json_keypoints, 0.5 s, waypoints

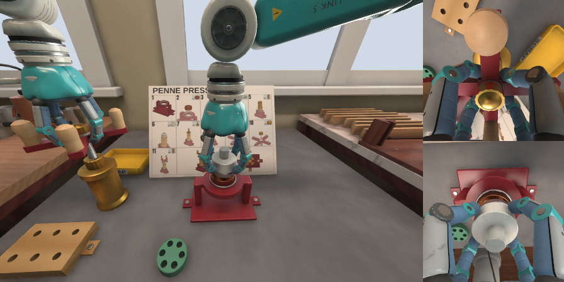R 408 -24 131, 1 -1 -100, -70 -72 0, 48, tips 0 -31 123, 33 0 124, 0 31 124, -29 0 123. L 423 257 181, 0 -1 -100, 22 97 -1, 29, tips 0 19 122, 23 0 122, 0 -23 122, -19 0 121. Base. Head 0 28. Camera 168 0 307, 88 0 -47, 0 -100 0
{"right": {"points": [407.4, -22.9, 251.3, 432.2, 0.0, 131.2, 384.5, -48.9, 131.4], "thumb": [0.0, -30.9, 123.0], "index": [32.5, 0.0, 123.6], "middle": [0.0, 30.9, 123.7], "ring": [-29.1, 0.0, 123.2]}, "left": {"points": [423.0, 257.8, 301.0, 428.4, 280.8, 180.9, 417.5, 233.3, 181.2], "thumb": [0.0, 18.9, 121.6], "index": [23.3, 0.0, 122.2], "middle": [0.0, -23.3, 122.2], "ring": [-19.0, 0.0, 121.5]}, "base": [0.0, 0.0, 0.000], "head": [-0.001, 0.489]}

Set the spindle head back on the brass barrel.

{"right": {"points": [406.7, -23.5, 250.6, 438.2, 6.3, 130.5, 377.1, -56.3, 130.8], "thumb": [0.0, -40.4, 123.0], "index": [40.5, 0.0, 123.2], "middle": [0.0, 40.3, 123.3], "ring": [-40.7, 0.0, 123.0]}, "left": {"points": [423.0, 257.7, 303.5, 426.6, 273.3, 183.4, 419.0, 240.3, 183.6], "thumb": [2.0, -8.1, 103.5], "index": [-23.7, -5.0, 72.2], "middle": [5.0, 23.7, 71.2], "ring": [18.0, -8.0, 91.5]}}
